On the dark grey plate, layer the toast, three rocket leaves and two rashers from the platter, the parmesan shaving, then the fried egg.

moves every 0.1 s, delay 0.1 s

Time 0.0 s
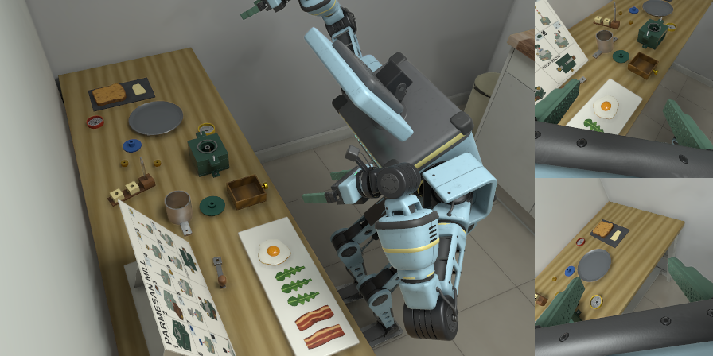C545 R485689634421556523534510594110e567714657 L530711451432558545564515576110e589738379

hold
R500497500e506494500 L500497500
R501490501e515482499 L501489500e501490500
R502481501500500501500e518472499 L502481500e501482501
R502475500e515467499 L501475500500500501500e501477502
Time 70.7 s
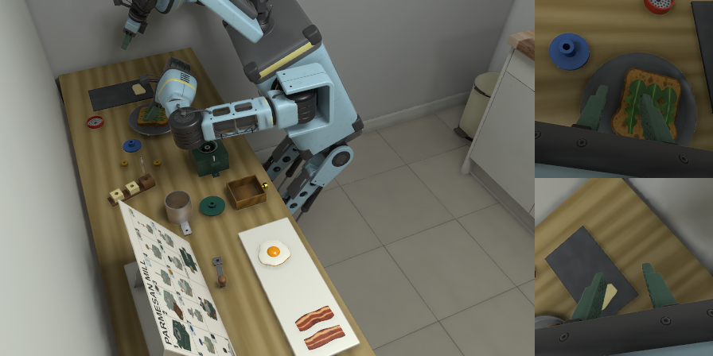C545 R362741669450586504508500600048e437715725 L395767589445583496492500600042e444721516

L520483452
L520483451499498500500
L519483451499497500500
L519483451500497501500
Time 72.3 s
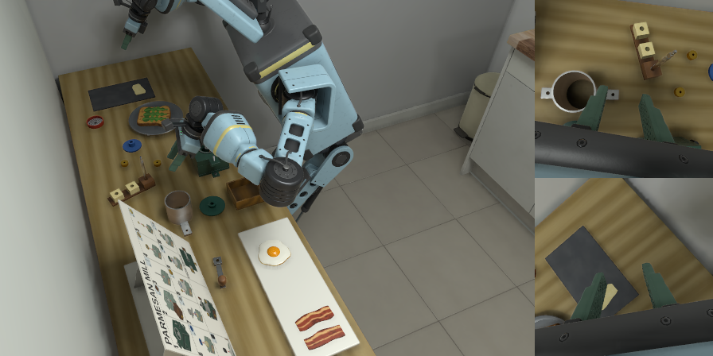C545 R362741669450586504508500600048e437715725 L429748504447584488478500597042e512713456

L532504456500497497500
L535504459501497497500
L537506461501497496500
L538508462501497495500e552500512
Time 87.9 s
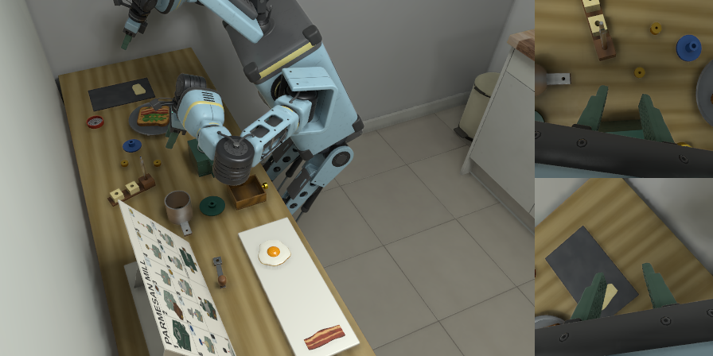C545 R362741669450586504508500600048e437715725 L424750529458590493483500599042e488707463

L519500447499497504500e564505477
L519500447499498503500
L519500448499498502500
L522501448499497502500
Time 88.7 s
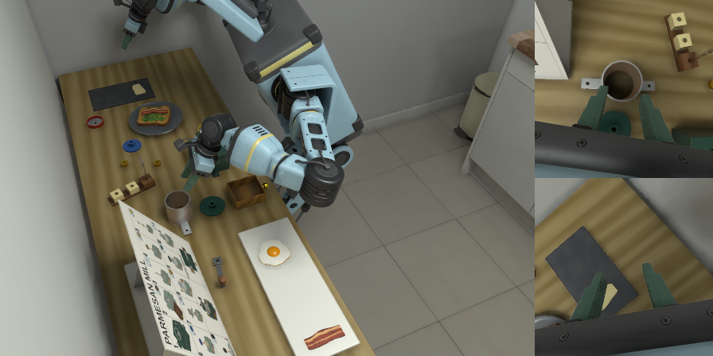C545 R362741669450586504508500600048e437714725 L442750487451587489477500597042e537712456

L538507460500497499500e554509518
L539509461500498498500e549507521
L539510461501498497500e544504522
L539511460501497496500e537504521
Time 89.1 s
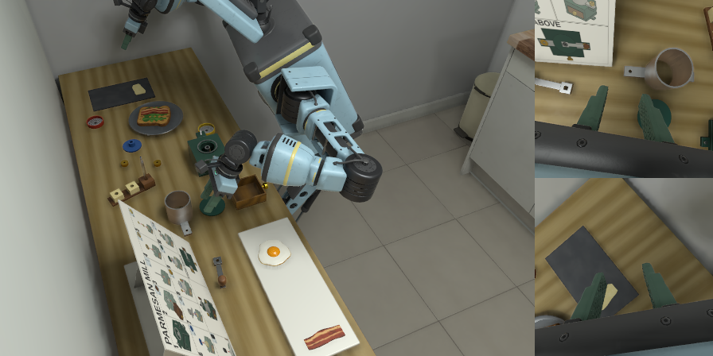C545 R363741669450586504508500600048e437715725 L461753467454588487473500596042e565715466

L539510460501497496500e530503520
L538510460501498495500e524502517
L539511460501498494500e520502515
L538509459501498495500e514500512
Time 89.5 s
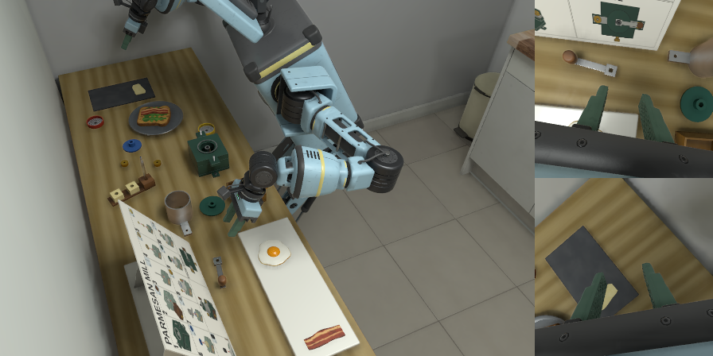C545 R363741669450586504508500600048e437715725 L478758449460591487469500595042e576716474

L539510459502497494500e509499508
L538509459502497493500e505498504
L537509459502498493500e500497500
L538510458502498492500e498497498
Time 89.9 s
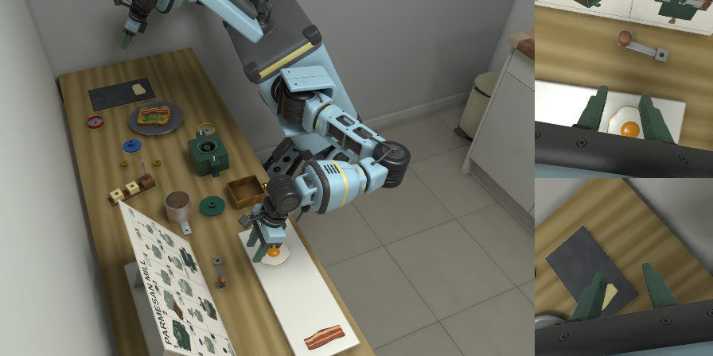C545 R363741669450586504508500600048e437714725 L495762431469594489466500594042e579716476

L538509458503497492500e493497494
L537508458503497492500e490496492
L538508459503498491500e487497489
L538507459503498491500e483497486
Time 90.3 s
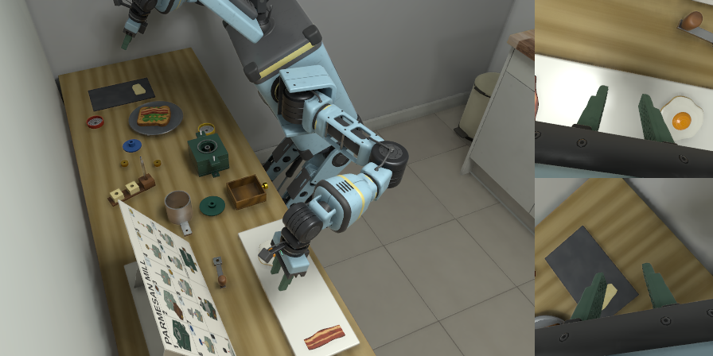C545 R363741669450586504508500600048e437715725 L510766416479597492463499593042e577715474

L538508459503497491500e481496487
R500503500500500499500 L538510460503497491500
L536507462503498492500
R500498500 L530505468502499493500
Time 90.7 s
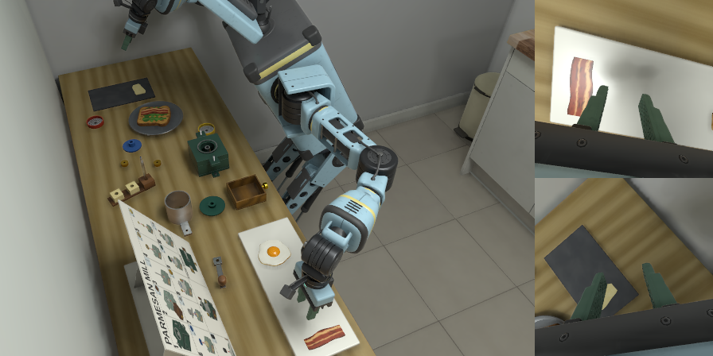C545 R363741669450587504508500600048e437715725 L527769398492600497460499592042e568714468

L521505478501499494500
L512503487
L504501495500499498500
hold
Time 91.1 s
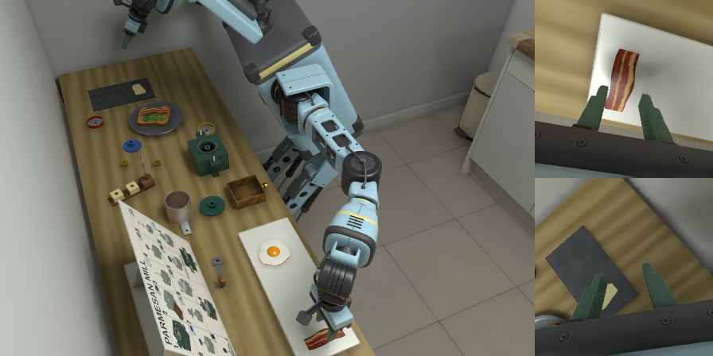C545 R363741669450587504508500600048e437715725 L537771388500600500458500591042e558713463

L499500500500500500500
hold
hold
L500506500500499500503
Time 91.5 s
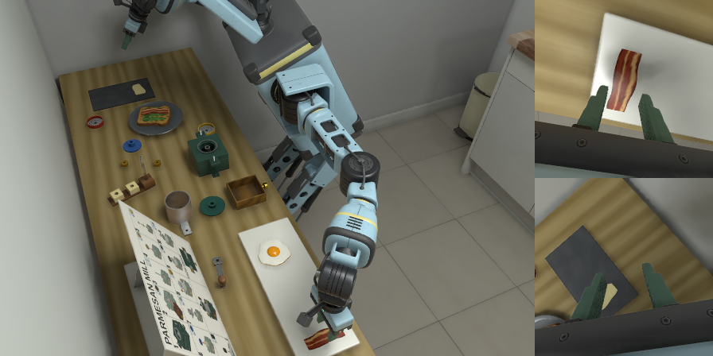C545 R363741669450587504508500600048e437715725 L537771388500600500458500591042e558713462

L499513500500498500500
L499517500500498500500
L499518500500498500500
L499516500
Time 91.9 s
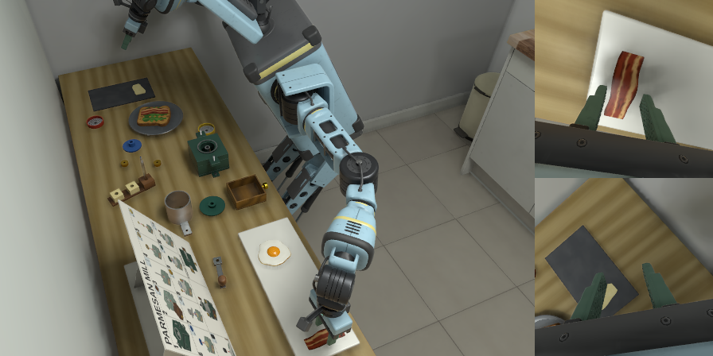C545 R363741669450587504508500600048e437715725 L537778388500600500455500590045e557714462

L499512500
L500510500
L500510500
hold
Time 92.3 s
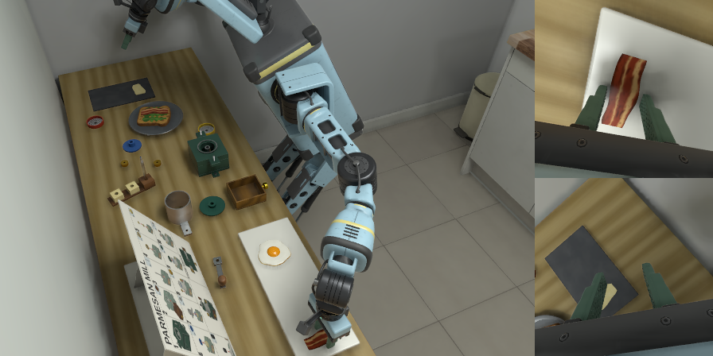C545 R363741670450587504508500600048e437715725 L537780388500600499455501589044e557714462

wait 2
L500508500
L500505500
L500503500500500500500
L500501500
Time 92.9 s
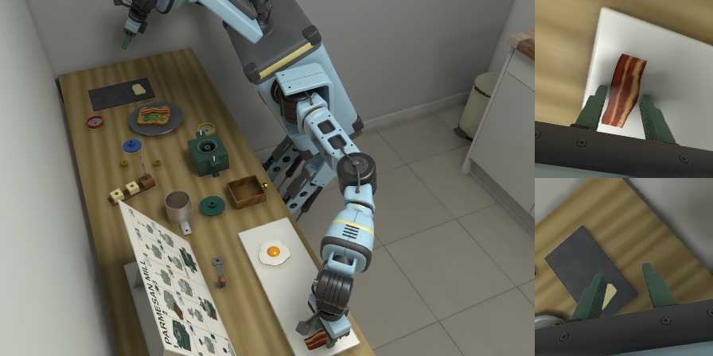C545 R363741669450587504508500600048e437715725 L537780388500600500455501589044e557714462

L500500500
hold
hold
L500500500500500500482
hold
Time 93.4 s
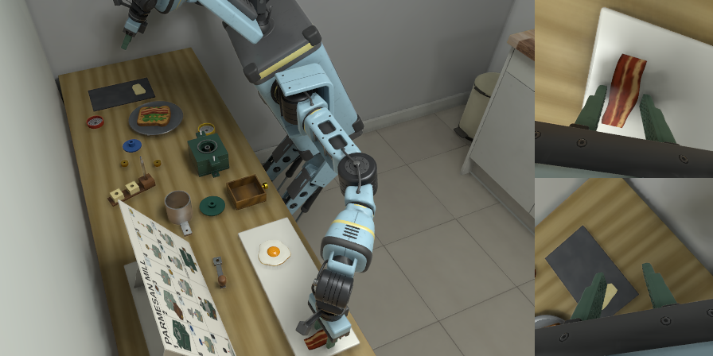C545 R363741669450587504508500600048e437715725 L537780388500600500455501589044e557714462

hold
L500500500500500500497
hold
hold
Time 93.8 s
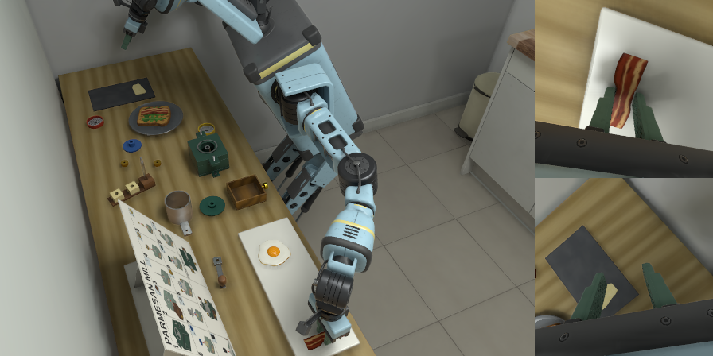C545 R363741669450587504508500600048e437715725 L537780388500600500455501589025e557714462

hold
hold
L500500500500500500497
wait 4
L500493500
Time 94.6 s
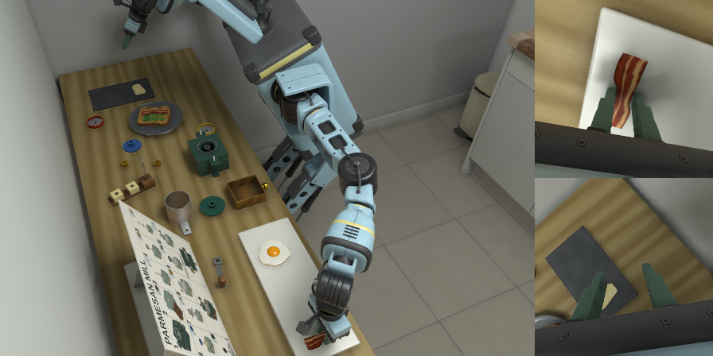C545 R363741669450587504508500600048e437715725 L537780388500600500455501589023e557714462

L500484501
L497476504
L495474508
L493481512
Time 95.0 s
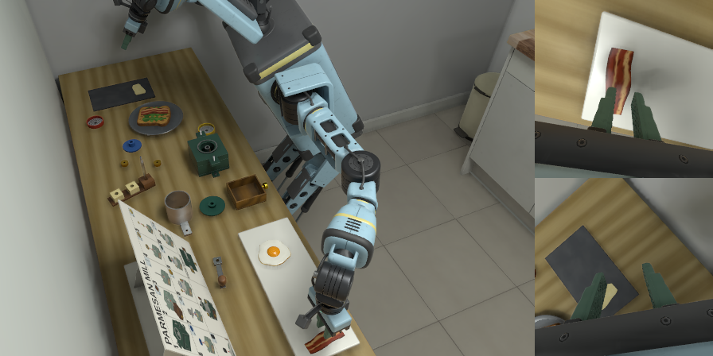C545 R363741669450587504508500600048e437715725 L536773389500600500455500589022e559713463

L492491513
L495497508
hold
hold
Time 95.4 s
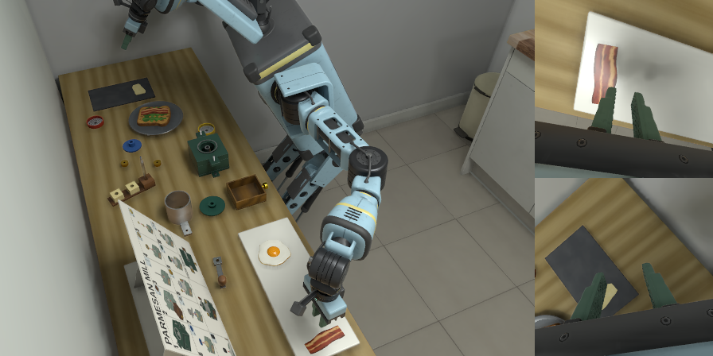C545 R363741669450587504508500600048e437715725 L533769393500600500455500589022e563711465

hold
hold
L503502494500500500520
L507504489
L508505487
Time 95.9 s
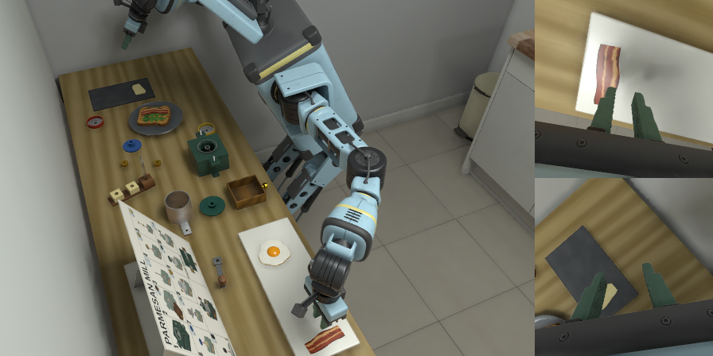C545 R363741669450587504508500600048e437715725 L535770391500600500455500589037e561711464

L507504488
L505502493
hold
hold
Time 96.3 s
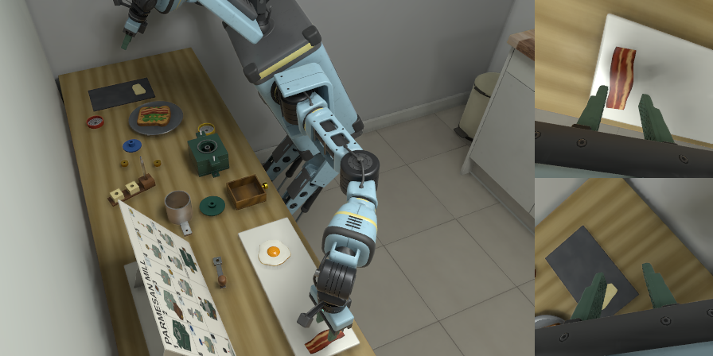C545 R363741669450587504508500600048e437715725 L537771388500600500455500589042e558712462

hold
hold
hold
L500500499
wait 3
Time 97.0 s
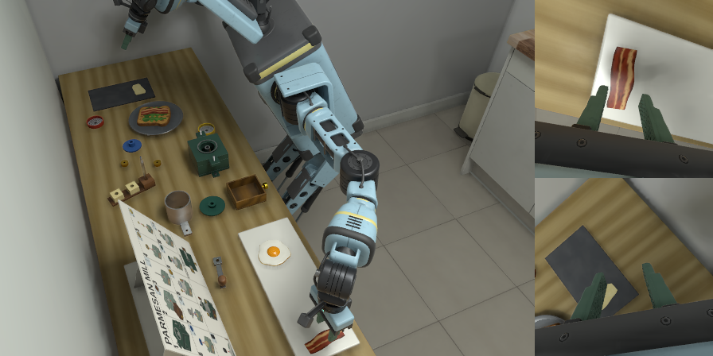C545 R363741669450587504508500600048e437715725 L537771388500600500455500589042e558712462

L500506499500498500503
L500513498500495500500
L499518497500493500500
L499519497500493500500
